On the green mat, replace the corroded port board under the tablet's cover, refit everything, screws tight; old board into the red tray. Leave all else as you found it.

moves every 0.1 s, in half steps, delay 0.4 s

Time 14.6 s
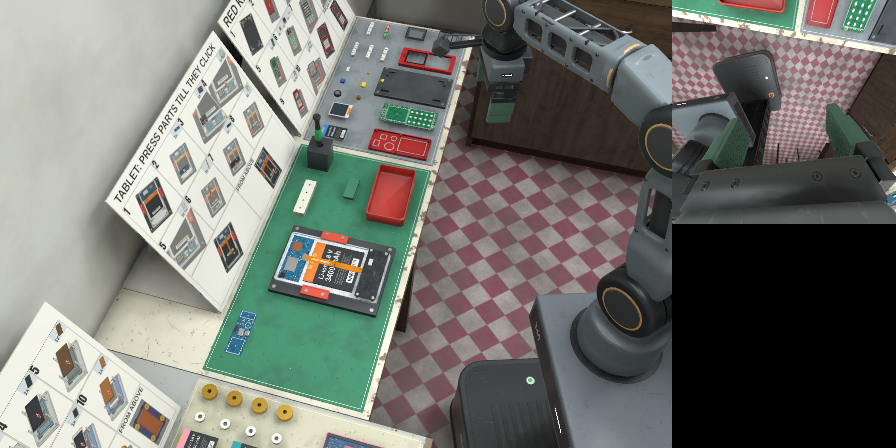C553 R569727488499600500496500600094e616676417

hold
R500496500
R500486500e500488500
R500474500e500472500
R500462500e500460500
R500452500e500458500
R500446500e500458500
R500452500e500458500
R500458500e500458500
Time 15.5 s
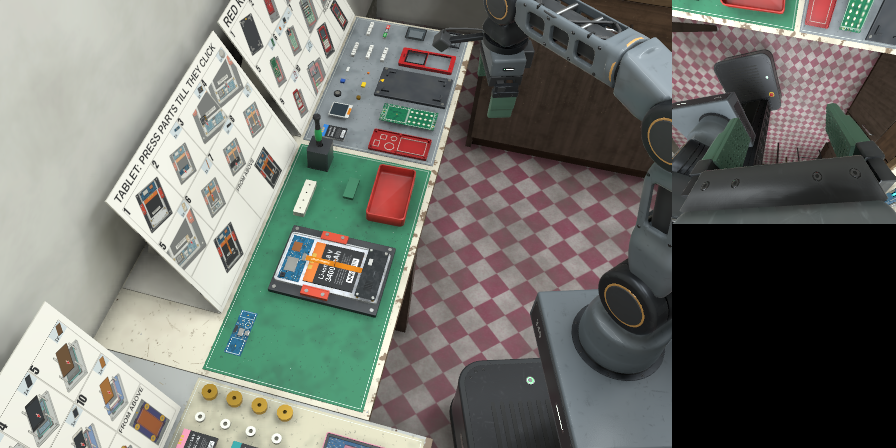C553 R569722488499600500496500600094e616671417

R500460500e500458500
R500458500e500458500
R500460500e500458500
R500460500e500458500
R500460500e500458500
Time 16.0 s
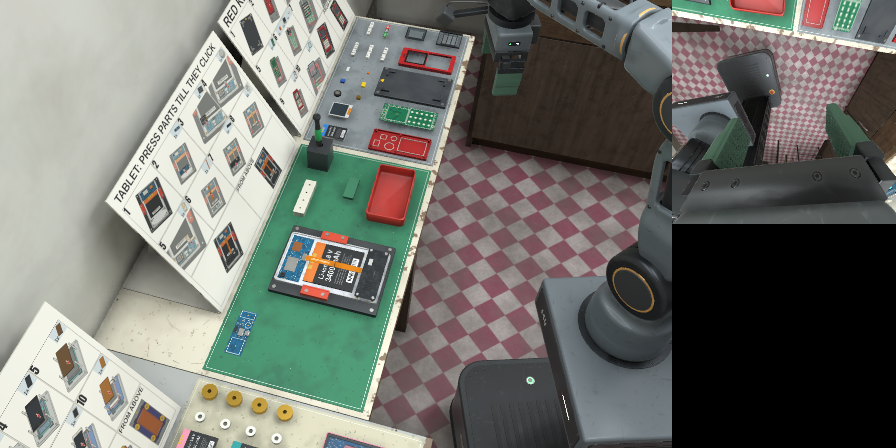C553 R569710488499600500496500600094e616660417

R500458500e500458500
R500458500e500458500
R500458500e500458500
R500460500e500458500
R500462500e500458500
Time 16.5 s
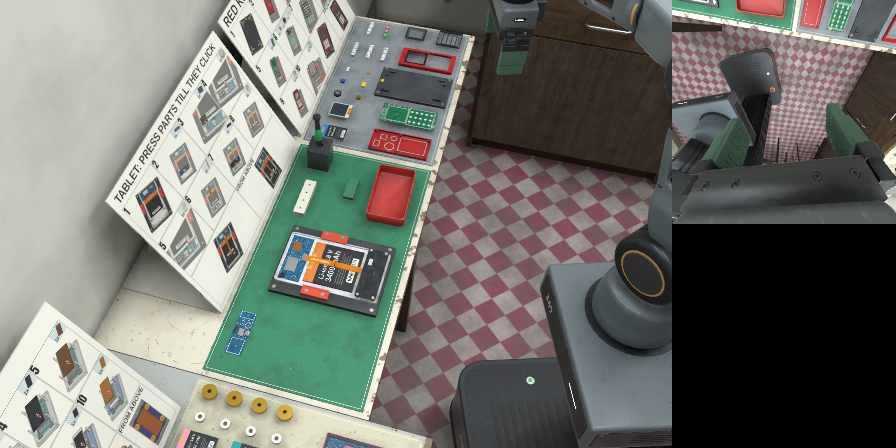C553 R569699488499600500496500600094e616648417

R500468500e500458500
R500480500e500470500
hold
hold
hold
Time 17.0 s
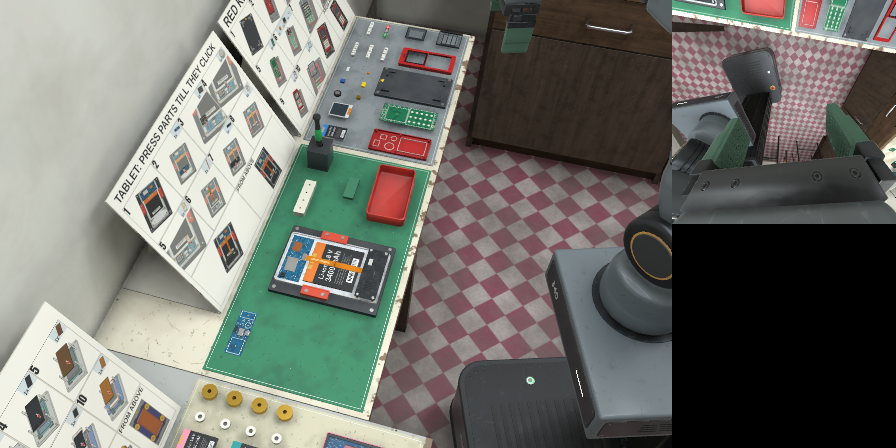C553 R569688488499600500496500600094e616637417

hold
hold
B501500493
B504500478
B508500460
B511499445
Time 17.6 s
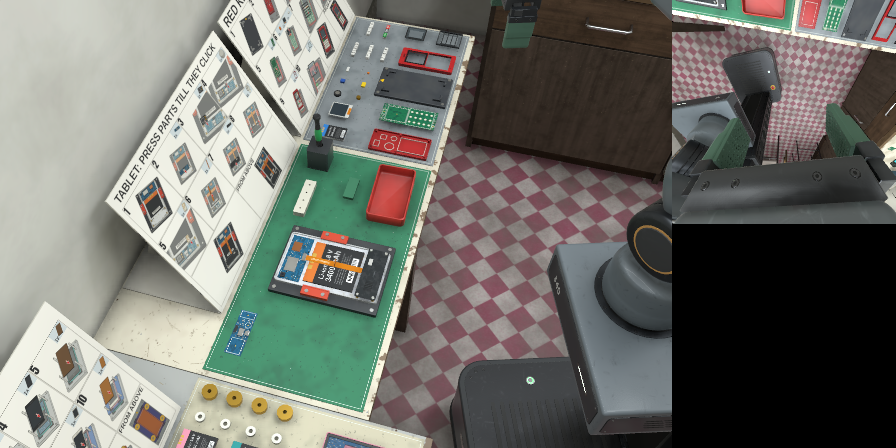C553 R569688488499600500496500600094e616636417

R500500502 B513499436
B514499433
B513499435
B512499442
B509500455
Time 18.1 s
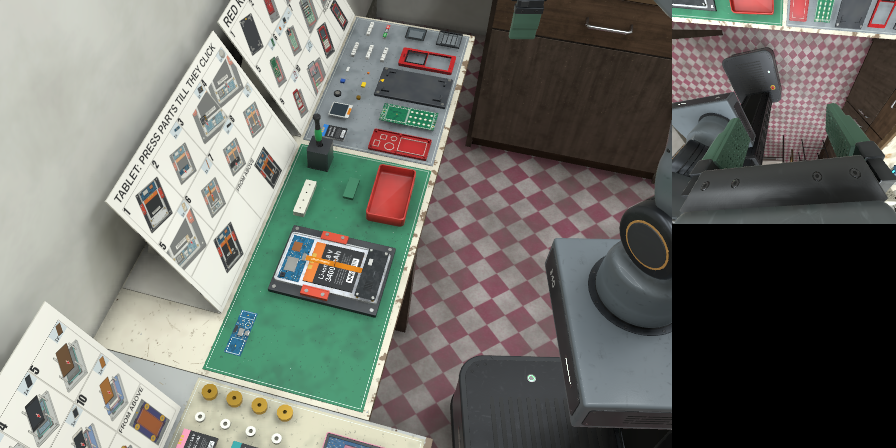C553 R576687496499600500509500600094e613636421

B506500472
R500500498 B503500489
R498500499
hold
hold
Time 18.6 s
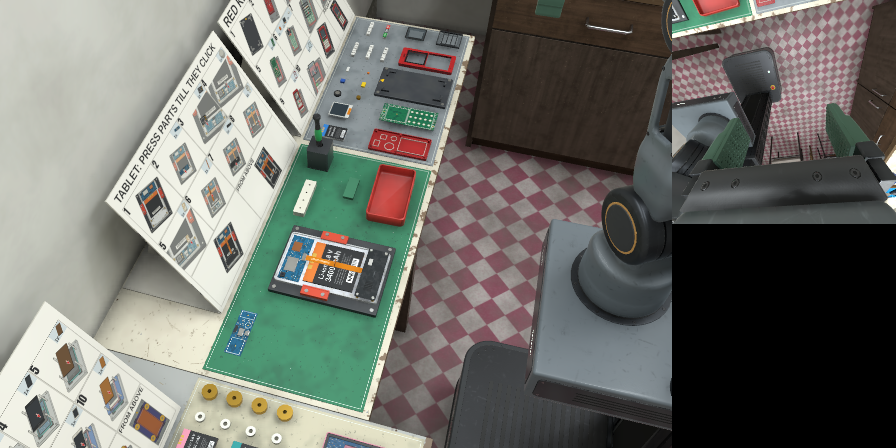C553 R590688508499600500529500596094e611636426

hold
R483510498500502500497
R462522497500506500491
R437536497500510500500
R419546498500512500485
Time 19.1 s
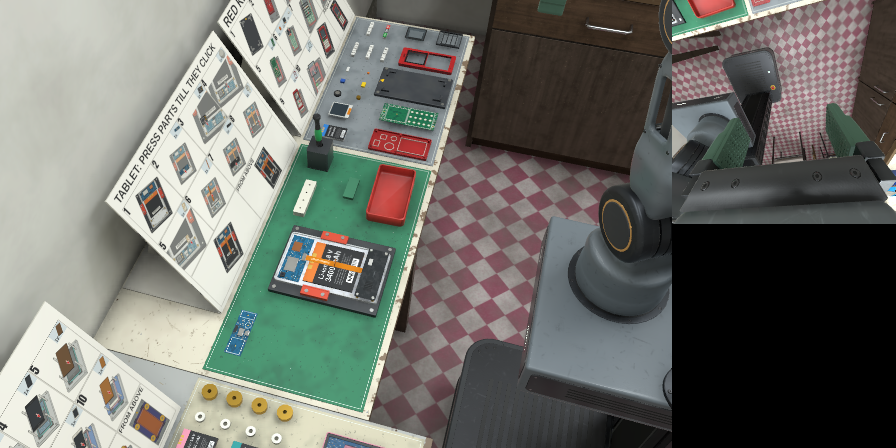C553 R590688508499600500530500595094e611636426

R408552495500512500500
R406552495500512500494
R406552495500514500500
R404554498500514502494
R404554496500514502500
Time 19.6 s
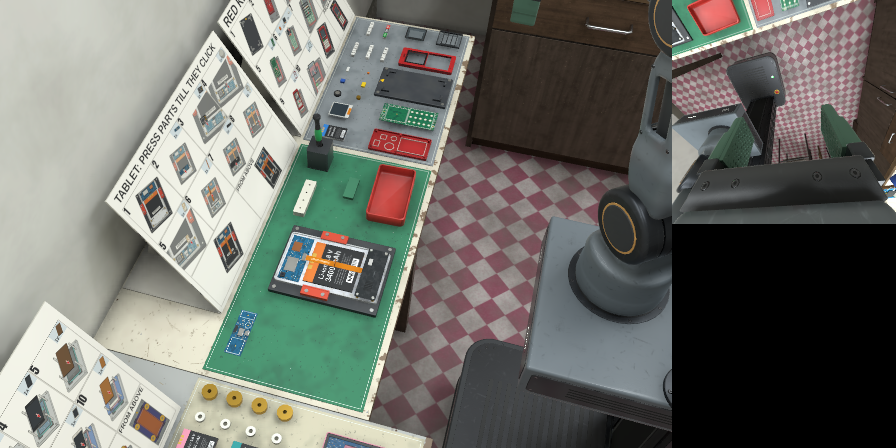C553 R576696508500600500537500593079e606637430

R406554495500514502494
R404554496500514500500
R404554496500514500494
R404554496500514502500
R404552496502514501494
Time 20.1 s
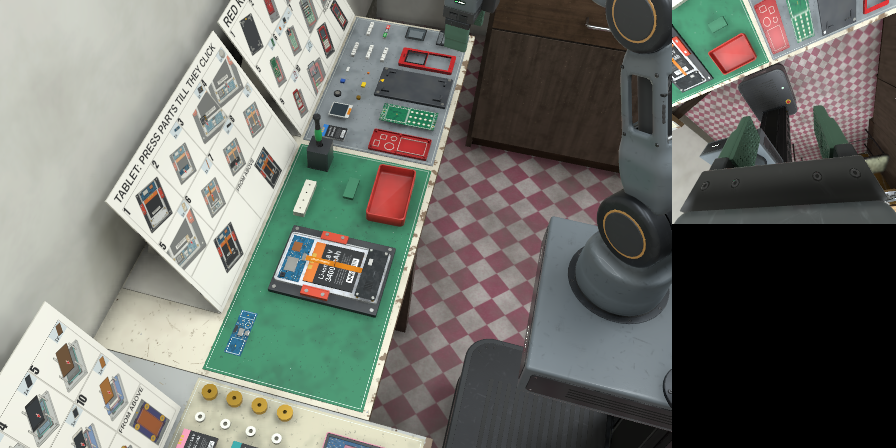C553 R551710507500600500548500588063e595642439

R404552496502512501500
R404554496500512502494
R406554495500514502500
R406554495500514500494
R406552495500514500500
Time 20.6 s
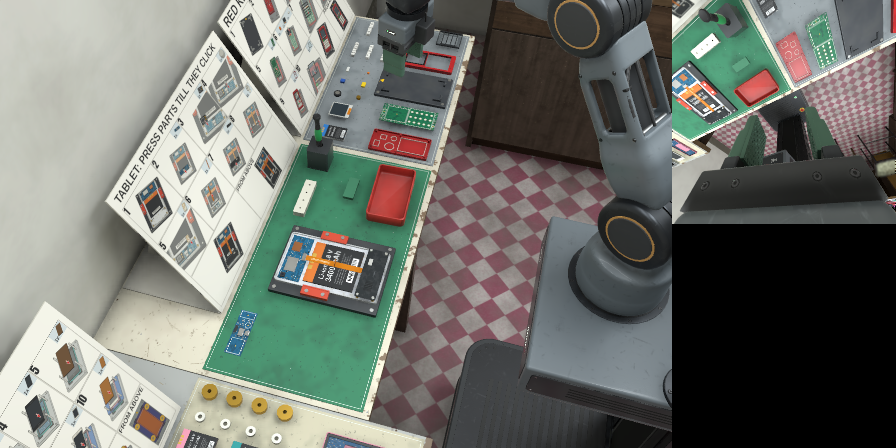C553 R525724506500600500559500581049e580652447

R411550498500514502500
R427542498500510502500
R448530497500508502497
R469518500
R484508500
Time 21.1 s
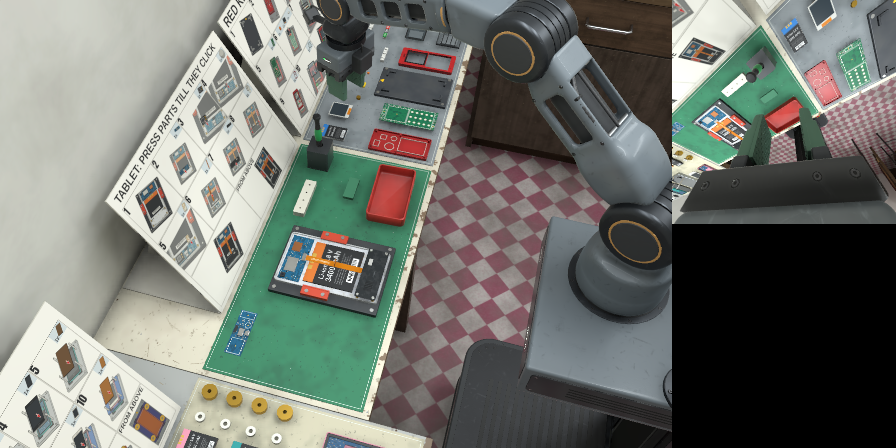C553 R500738504501600500569500573037e563671453

R492504502
hold
hold
hold
hold
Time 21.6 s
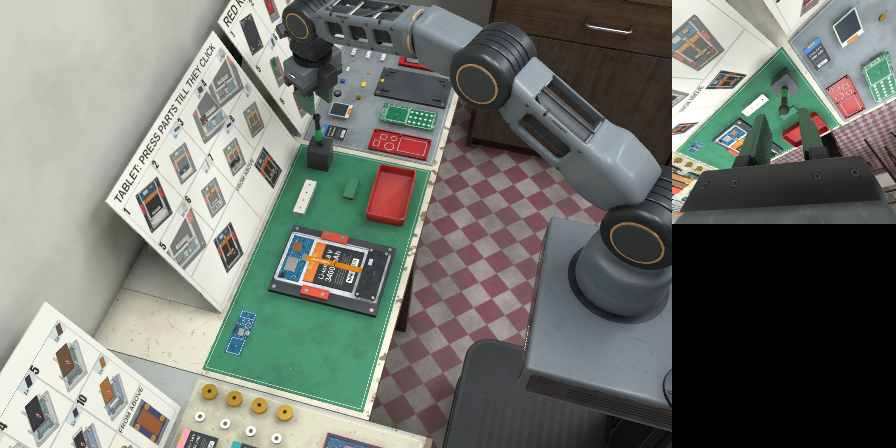C553 R490744504500600500572500569034e557680455

hold
R505518497499502496500
R509540494499502494500
R507562494
R504570499500498498500
R504568499
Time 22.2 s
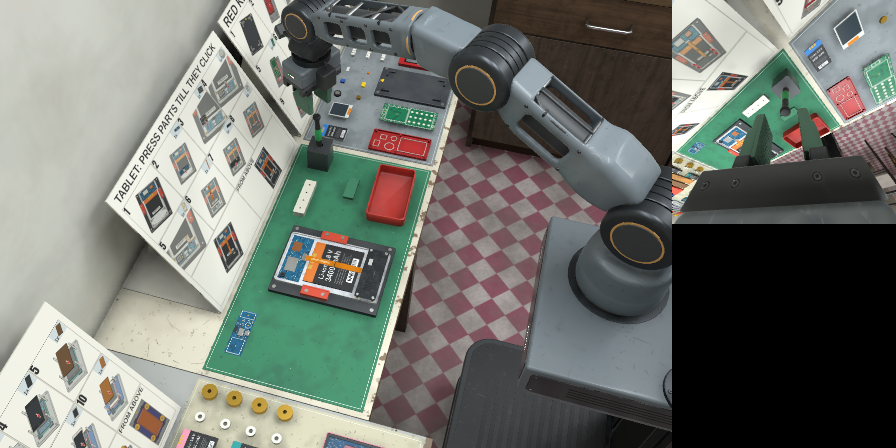C553 R490746504501600500572500569034e557680455

R502554500500500500500
R502534500
R500518500
R500508500
hold
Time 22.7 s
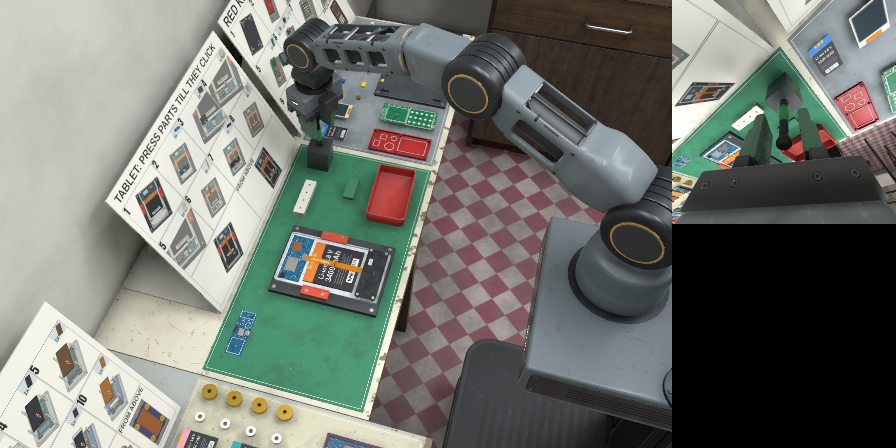C553 R492762503503600499572499569034e555686456

R500500500
R500500500500500500491
hold
hold
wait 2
R500500500500500500491
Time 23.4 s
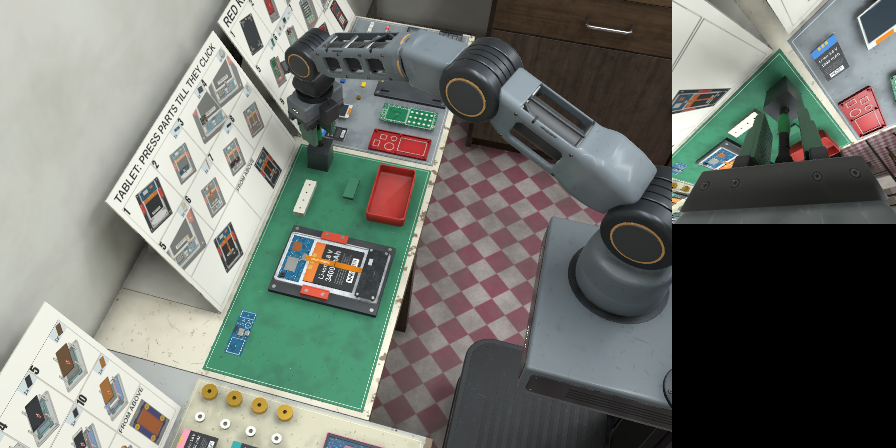C553 R492765503503600499572499569034e555687456

hold
R500500500500500500492
hold
hold
hold
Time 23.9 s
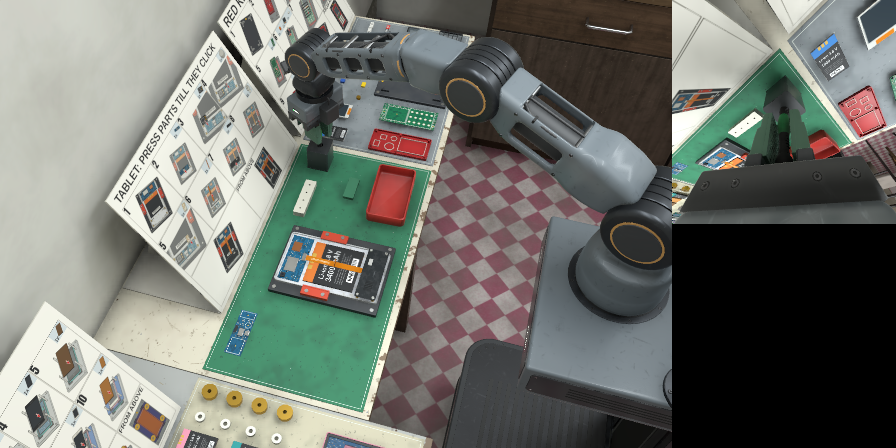C553 R492765503503600499572499569016e555687456

R500500500500500500494
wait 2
R500482500
R500462500500500502500
R500438500
R503426495501504504500
R511434472501522504500
R523454445502544501500
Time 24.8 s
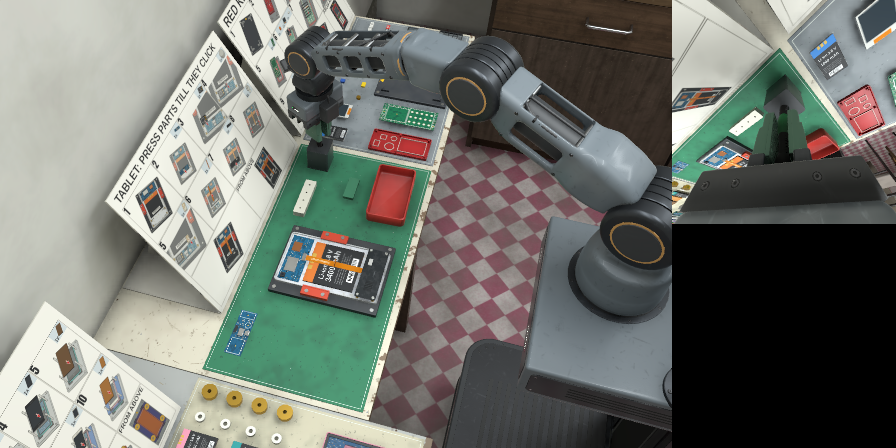C553 R492761503502600499572499569013e555685456

R532480422500562500500
R537498410500572500500
R540506405500576500500
R539506403500578500500
R540506405500578500500
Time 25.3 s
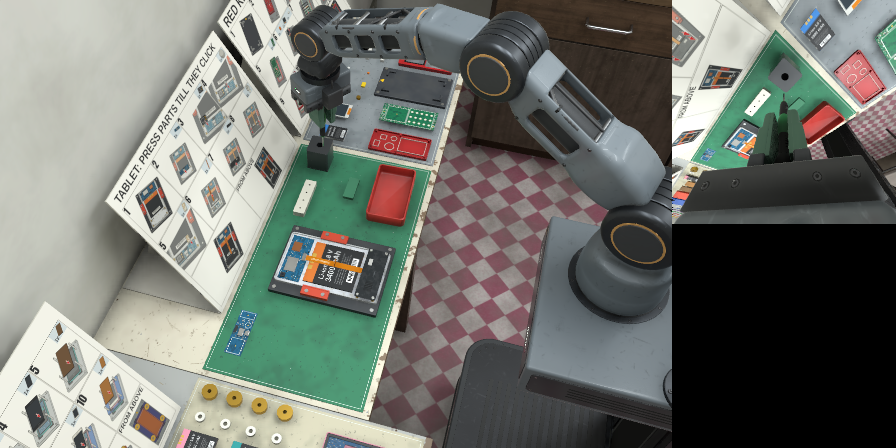C553 R496748493500600500589500546013e561668448

R540506407498576500500
R538506406498576500500
R538508408500576500500
R535512412500572500500
R533518421500566500500
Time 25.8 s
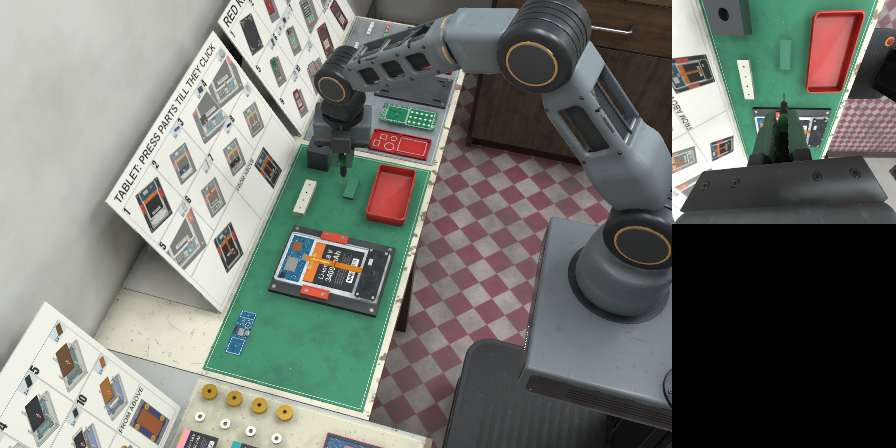C553 R506749468500600500597500477013e569653435

R523526445498548500500
R512530468498526500500
R505524486500510500500
R501516496500504500500
hold
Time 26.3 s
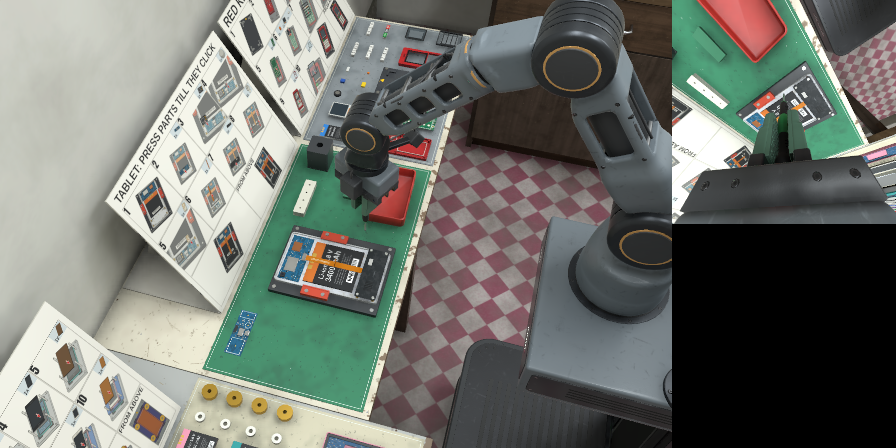C553 R514753446500600500568500426013e574647426

hold
hold
hold
hold
hold
